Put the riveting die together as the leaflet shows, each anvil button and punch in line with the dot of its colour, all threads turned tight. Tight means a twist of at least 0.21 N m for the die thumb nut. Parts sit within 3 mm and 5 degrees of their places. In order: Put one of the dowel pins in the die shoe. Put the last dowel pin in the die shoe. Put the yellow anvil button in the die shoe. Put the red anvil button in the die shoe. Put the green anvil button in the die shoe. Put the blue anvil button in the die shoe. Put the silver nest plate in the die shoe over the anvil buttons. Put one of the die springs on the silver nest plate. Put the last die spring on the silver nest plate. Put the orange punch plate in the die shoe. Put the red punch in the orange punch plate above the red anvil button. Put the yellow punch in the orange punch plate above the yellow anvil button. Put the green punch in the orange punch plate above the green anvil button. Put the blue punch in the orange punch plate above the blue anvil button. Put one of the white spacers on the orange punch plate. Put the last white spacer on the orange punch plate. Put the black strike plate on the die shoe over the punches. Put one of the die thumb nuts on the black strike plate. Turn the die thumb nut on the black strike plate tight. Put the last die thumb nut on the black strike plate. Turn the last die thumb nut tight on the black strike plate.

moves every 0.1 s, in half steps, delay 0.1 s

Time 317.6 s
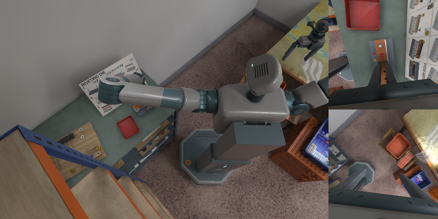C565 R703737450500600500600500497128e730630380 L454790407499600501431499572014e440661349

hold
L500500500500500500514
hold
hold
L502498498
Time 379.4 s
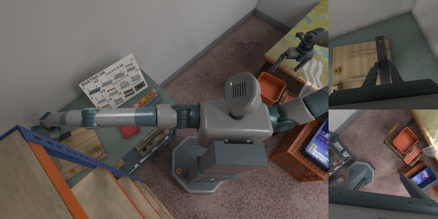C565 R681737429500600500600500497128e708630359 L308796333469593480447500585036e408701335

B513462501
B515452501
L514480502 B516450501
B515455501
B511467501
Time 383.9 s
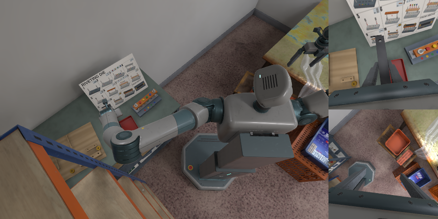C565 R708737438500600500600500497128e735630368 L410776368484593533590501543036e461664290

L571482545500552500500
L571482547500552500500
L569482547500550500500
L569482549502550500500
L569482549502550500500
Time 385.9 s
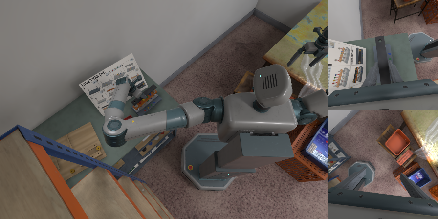C565 R708737438500600500600500497128e735630368 L455775408527593525569499427036e443683311

hold
hold
hold
hold
L509500505
L514504510502502500500
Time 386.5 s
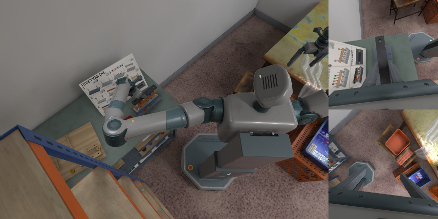C565 R708737438500600500600500497128e735630368 L455775408527593525569500427036e443683311

L514504510
hold
hold
hold
L504494497
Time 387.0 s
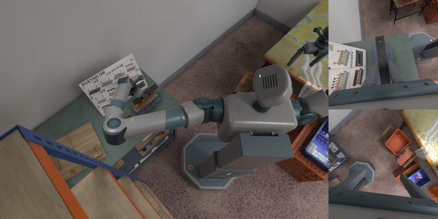C565 R708737438500600500600500497128e735630368 L457776410527593525568500427036e442684313

hold
hold
L495494491
L490492485500498498500
L488492484
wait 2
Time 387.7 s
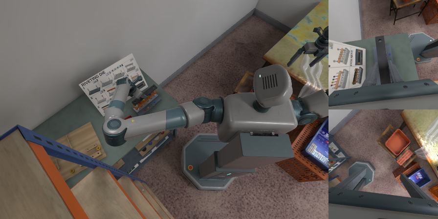C565 R708737438500600500600500497128e735630368 L455776408528593525568499427036e443684312

hold
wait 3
L501506496502500502500
L501516496
L501524496
L500524498
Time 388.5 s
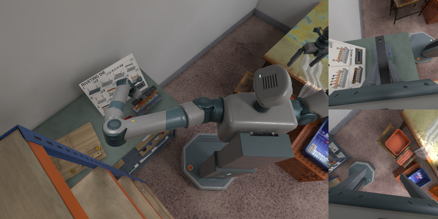C565 R708737438500600500600500497128e735630367 L455778408527593525569500427036e443684312

L502526498
L502524500
L504522497
L502518498
hold
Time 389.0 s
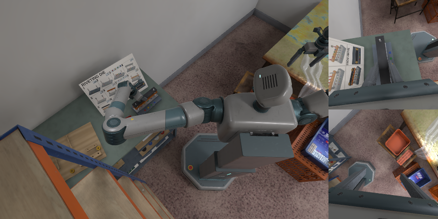C565 R708737438500600500600500497128e735630367 L455784408527593526569500427036e442685314

L502504498
hold
hold
hold
L502500498500500500510
L502500498500500500508
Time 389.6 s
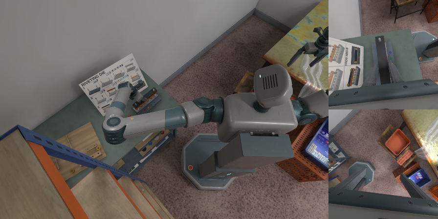C565 R708737438500600500600500497128e735630368 L455786408527593526569500427036e442685315

hold
L502498498
L502486498
L502468498
L492446487498496502500
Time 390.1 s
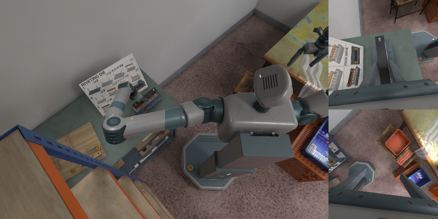C565 R708737438500600500600500497128e735630368 L455785408527593526569500427044e442685314

L473432465497486505500
L449436440495474505500
L428454415493464507500e542460424
L414480401491458507500
L407498394489454508500
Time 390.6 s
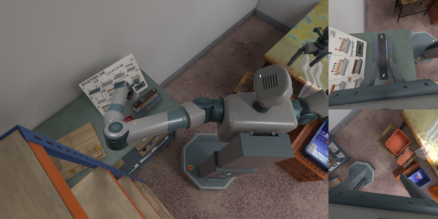C565 R708737438500600500600500497128e735630368 L448775401522594526576500435044e447679305

L405510392489452508500
L402514390487452506500
L402516390487452506500
L402516388487452506500
L404518388485452506500
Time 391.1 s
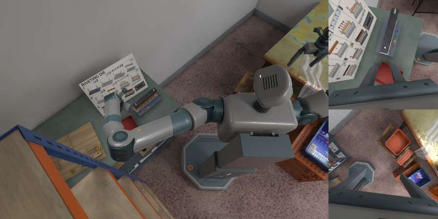C565 R708737438500600500600500497128e735630368 L429776380509597524593500464044e454673294

L404516388484452504500
L404516390484452502500
L402516388486452502500
L402518388486452502500
L404518388486452500500
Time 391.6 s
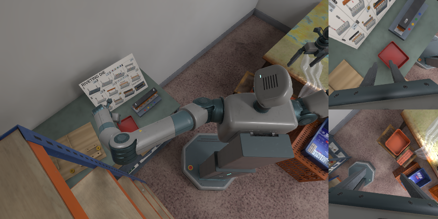C565 R708737438500600500600500497128e735630368 L409780358501599515600500497044e457671292

L404518390486452500500
L405522392486452498500
L407530396486454498500
L414540403486458498500
L428544419488464498500
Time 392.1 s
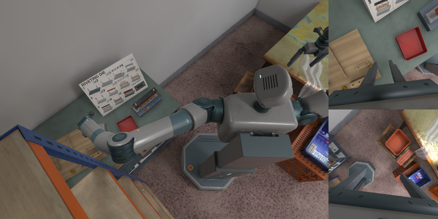C565 R708737438500600500600500497128e735630368 L390785336499600506596499530044e454676294

L450546444492476499500
L471536468494486501500
hold
hold
L501500496
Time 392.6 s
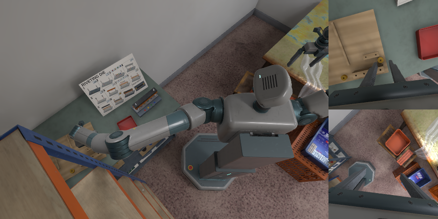C565 R708737438500600500600500497128e735630368 L379793324500600500589500546044e449684298

hold
hold
hold
hold
hold
L497494496
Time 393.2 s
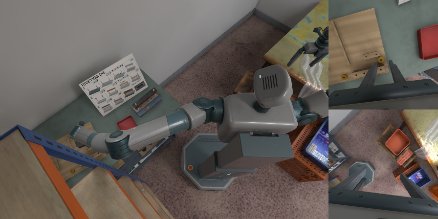C565 R708737438500600500600500497128e735630368 L379794324499600500589501546044e449684298

L491492495
L487494494502498498500
L487498494
hold
L497500496500500500500
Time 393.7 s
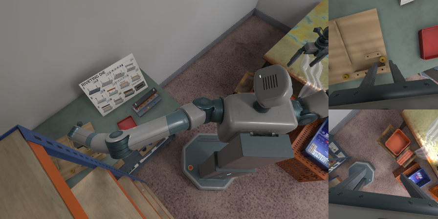C565 R708737438500600500600500497128e735630368 L377793323500600501589499546044e448686299

hold
hold
L502496498
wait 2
L502512498
L502528498
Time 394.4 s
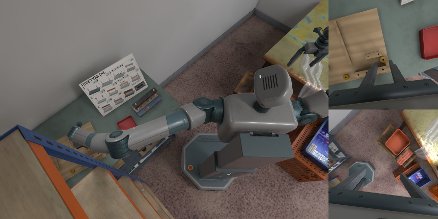C565 R708737438500600500600500497128e735630368 L377793323500600500589500546044e448686299

L502546498
L502558498
L502562498
L502560500
L502548500
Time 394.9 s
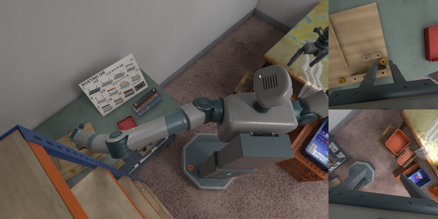C565 R708737438500600500600500497128e735630368 L377802323500600500589499546044e446692301

L502536500
hold
L502508498
hold
hold
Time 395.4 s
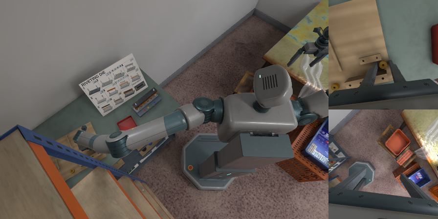C565 R708737438500600500600500497128e735630368 L377810323500600500589499546044e445697302

hold
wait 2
L502498498500500500460
L502498498500500500460
L502498498500500500468
hold
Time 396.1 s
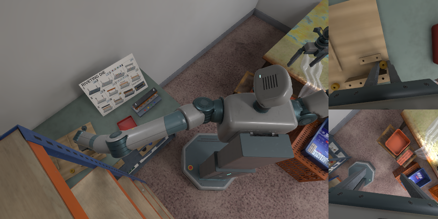C565 R708737438500600500600500497128e735630368 L377810323500600500589500546029e445697302

L502486500
L502468500
L509442507500498502500
L523418519500492500500e517428490
L542408543500482500500
L563414566500472500500
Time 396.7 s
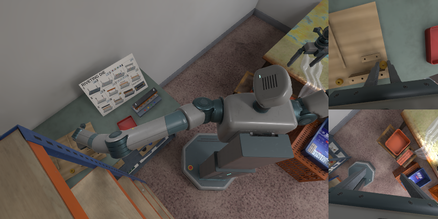C565 R708737438500600500600500497128e735630368 L378801325500600500588500548029e446691301

L580430586500464500500
L590444597502460500500
L595454602502458498500
L595458602502456498500
L597462604502456498500
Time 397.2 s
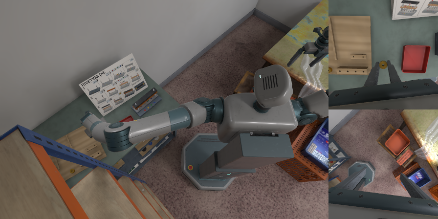C565 R708737438500600500600500497128e735630368 L396788345499600499570501571029e451668305

L597462604502454498500
L597464604502454500500
L597464602502456500500
L599464604502456500500e509440565
L599464604502456500500e509444569
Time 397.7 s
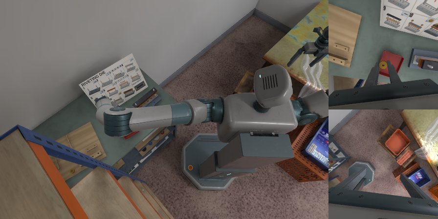C565 R708737438500600500600500497128e735630368 L415780366499600499545501589029e452655316

L597464604502456498500e510448573
L597468604502454498500
L594476600502456498500
L592488596502458500500
L578502582502464500500
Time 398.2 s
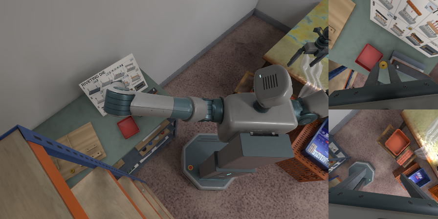C565 R708737438500600500600500497128e735630368 L432775385499600499518501598029e454647329

L557516561504474499500
L535520536504484499500
L516516516
hold
hold
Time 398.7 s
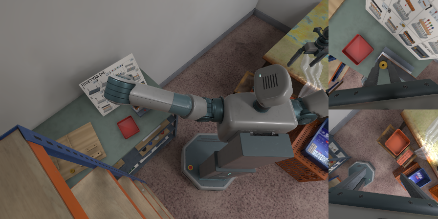C565 R708737438500600500600500497128e735630367 L441778395499600500504500600029e453645341

L502498498
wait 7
L500498498
hold
hold
L500506498500498498500
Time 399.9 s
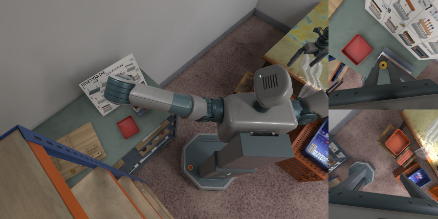C565 R708737438500600500600500497128e735630367 L441778395499600500504500600029e453646341

L498512498
L498516498
L498514498
L500514498
L502514498
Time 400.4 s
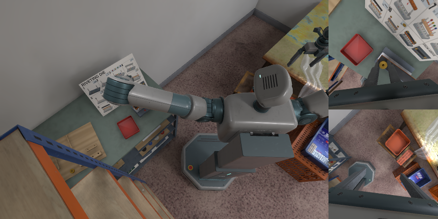C565 R708737438500600500600500497128e735630367 L441781395500600500503500600029e452648342

L502516498
L502516498
hold
hold
hold
